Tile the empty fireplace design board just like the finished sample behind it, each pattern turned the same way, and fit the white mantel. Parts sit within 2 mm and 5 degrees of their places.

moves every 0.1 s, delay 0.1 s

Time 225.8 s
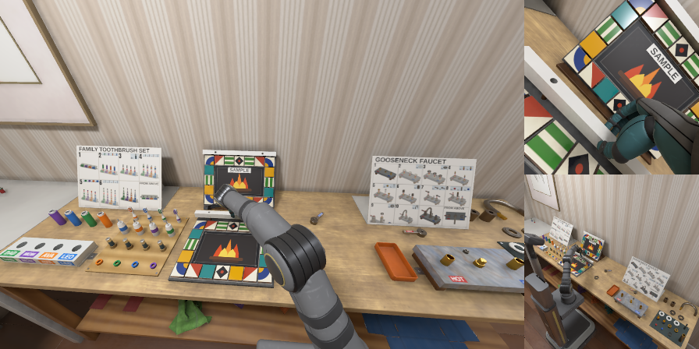C534 R474636387500600500505500600016t512525604i518553605m503554605e519569298

R501503499
R501503500
R501503500
R501503500
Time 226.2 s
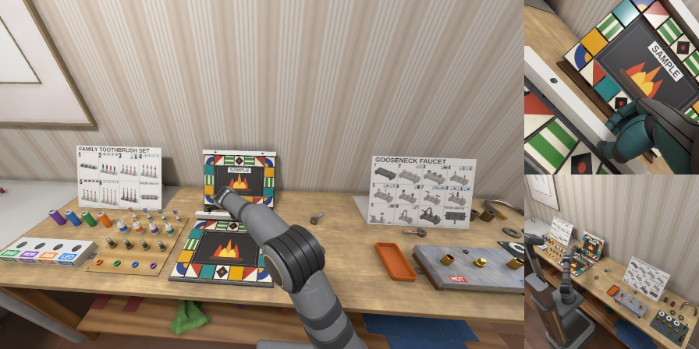C534 R474637387500600500506500600016t512525604i518553605m503554605e518569298

R501503500
R501502500
hold
hold
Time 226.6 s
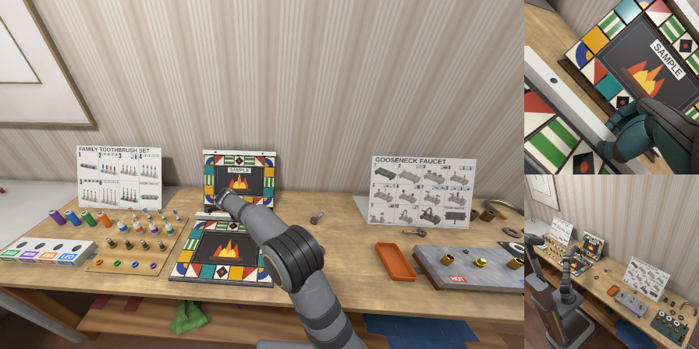C534 R474638386500600500506500600016t512525604i518553605m503554605e518569298

hold
R501501500
R501503500
R501505500499501500500
R501505500
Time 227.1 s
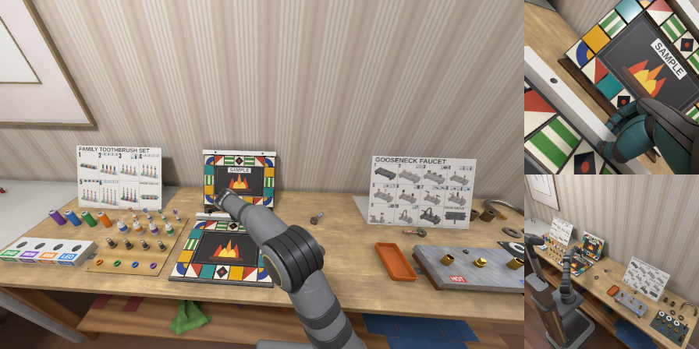C534 R474639386500600500506500600016t512525604i518553605m503554605e518569298

R501505500
R501504500t501506499i499496499m500497499
Rt500502500i500499500m500499500
Rt500499500i500501500m500501500
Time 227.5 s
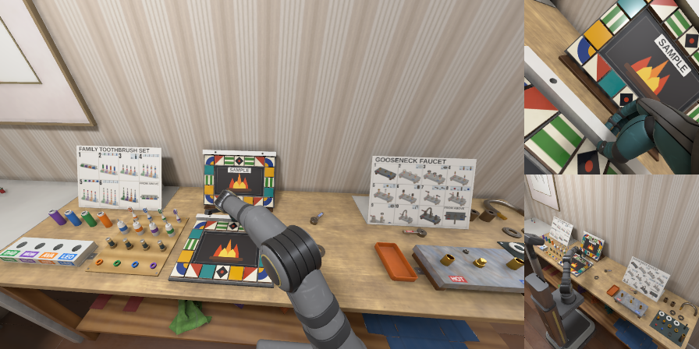C534 R474641386500600500507500600017t512525604i518553605m503554605e518570299

Rt500499500i500502500m500502500
Rt500498500i500502500m500502500
Rt500498500i500503500m500503500
Rt500495500i500506500m500506500
hold
Rt500496500i500504500
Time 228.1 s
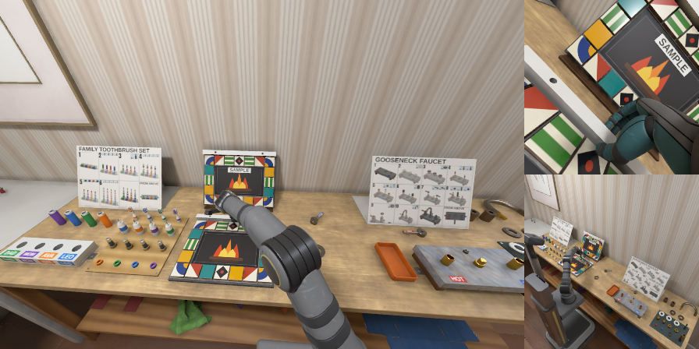C534 R474641386500600500507500600024t512521604i518558605m503558605e518570299

hold
hold
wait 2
R502486499t501494500i500505500m500506500
R504473495t501489500i500511500m500511500
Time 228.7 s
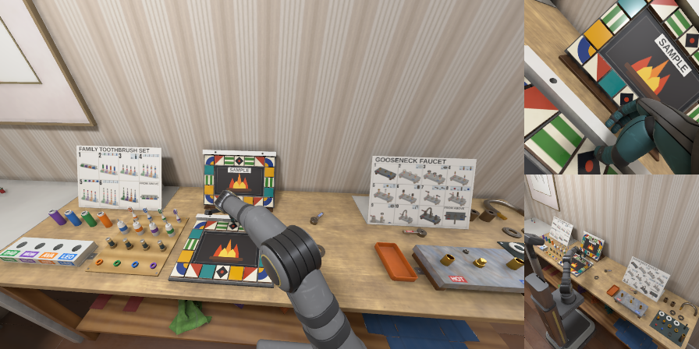C534 R474641386500600500507500600032t512517604i518562605m503562605e518570298

R510463483500500501500t500484500i500516500m500516500
R518463469t500485500i500515500m500514500
R525467457
R529472450
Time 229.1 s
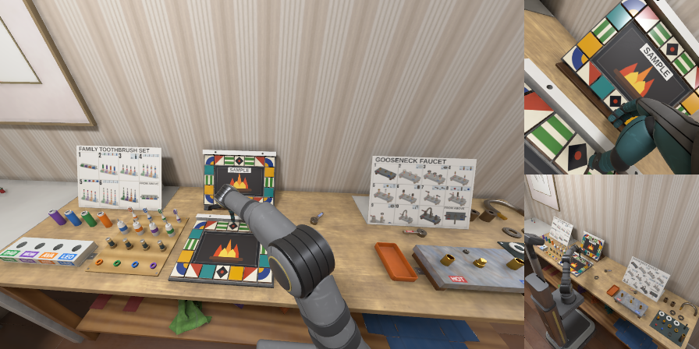C534 R478629380499600500507500600064t512501604i518578605m503578605e524560289

R531478446
R532481445t500499500
R532482444
R532483444
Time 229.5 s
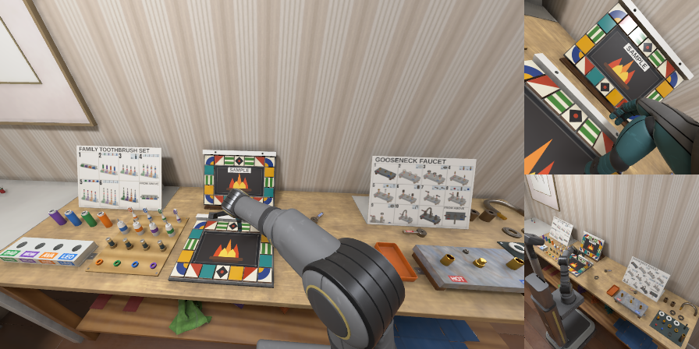C534 R488621361499600500507500600070t513498604i518581605m503580605e536550272

R532483444
R532484445
R530485449
R527487454
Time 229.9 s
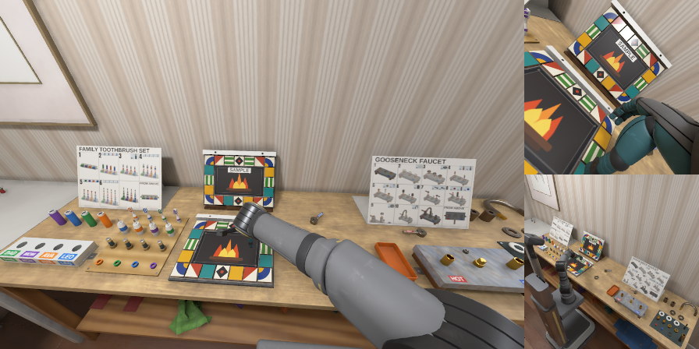C533 R498616344499600501506500600070t513498604i518581605m503580605e547548259

R521489464
R516492473
R509495485
hold
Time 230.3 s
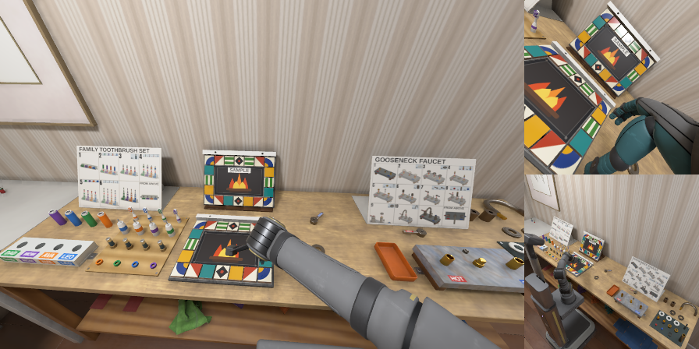C533 R507612330499600500507500600070t513498604i518581605m503580605e559550245

hold
hold
hold
hold
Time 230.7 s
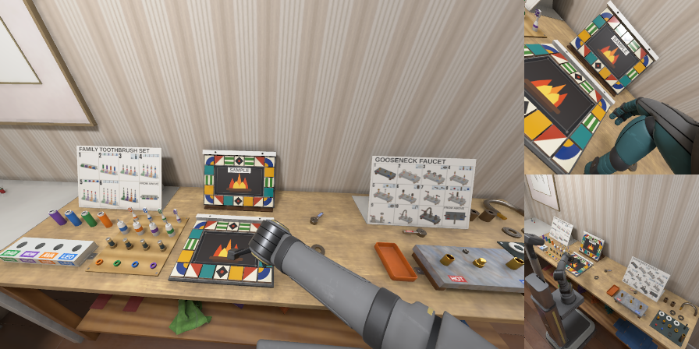C533 R507612329500600500507500600070t513498604i518581605m503580605e559551244

hold
R500500501
hold
hold
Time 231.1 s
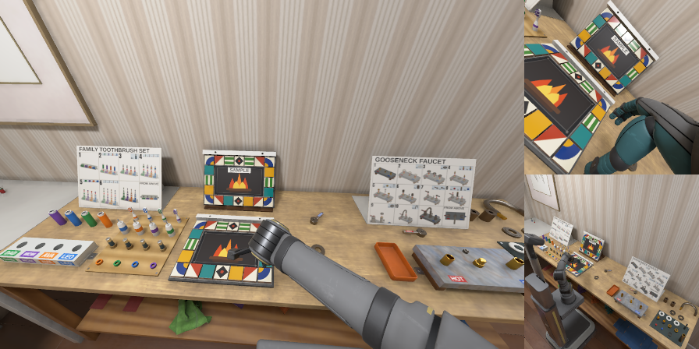C533 R507612329500600500507500600070t513498604i518581605m503580605e559550245

hold
hold
hold
hold
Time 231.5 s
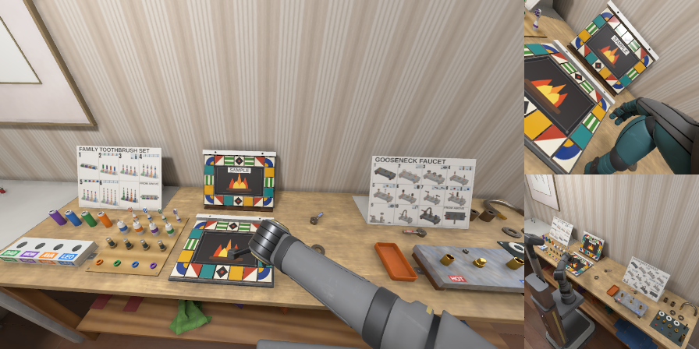C533 R507612329500600500507500600070t513498604i518581605m503580605e559550245

done
